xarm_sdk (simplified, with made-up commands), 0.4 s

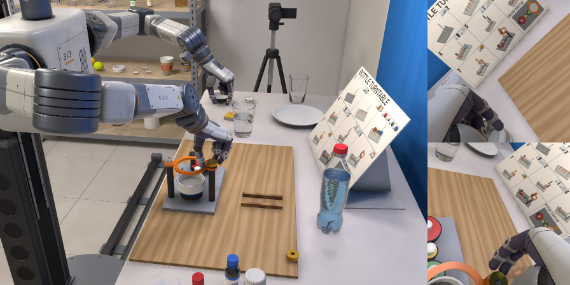R 491 -69 142, -4 2 -100, 72 70 -1, 30, tips 16 24 124, 24 67 125, 6 70 125, -9 41 57, -22 41 52. L 470 308 152, 0 0 -100, -99 14 0, 14, tips 15 -26 124, 15 -68 126, 6 -43 74, -9 -40 66, -21 -39 59. Camera 632 -1004 689, -13 88 -46, 99 14 0
right.set_servo_cartesian([490.6, -69.0, 142.4, -179.2, -2.7, 134.1])
right.set_gripper_position(265)
right.move_thumb(16.4, 23.5, 124.1)
right.move_index(24.3, 67.2, 124.9)
right.move_middle(6.4, 69.9, 125.3)
right.move_ring(-9.4, 41.5, 56.8)
right.move_little(-22.0, 41.2, 51.5)
left.set_servo_cartesian([469.7, 308.3, 152.5, -179.8, 0.0, -98.1])
left.set_gripper_position(125)
left.move_thumb(15.0, -26.3, 123.9)
left.move_index(14.9, -67.8, 125.5)
left.move_middle(6.4, -43.2, 73.9)
left.move_ring(-9.5, -40.3, 66.0)
left.move_little(-21.4, -38.7, 59.3)

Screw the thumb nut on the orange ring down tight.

right.set_servo_cartesian([492.7, -70.2, 143.7, -179.5, -2.9, 155.0])
right.set_gripper_position(309)
right.move_thumb(15.5, 22.0, 124.2)
right.move_index(24.4, 72.2, 124.9)
right.move_middle(6.3, 71.9, 125.0)
right.move_ring(-9.5, 40.8, 62.3)
right.move_little(-21.0, 39.7, 56.0)
left.set_servo_cartesian([469.5, 308.3, 152.6, -179.8, 0.0, -98.1])
left.set_gripper_position(128)
left.move_thumb(15.1, -27.0, 123.9)
left.move_index(14.7, -67.5, 125.5)
left.move_middle(6.3, -43.4, 73.3)
left.move_ring(-9.5, -40.1, 65.7)
left.move_little(-21.3, -38.7, 59.4)
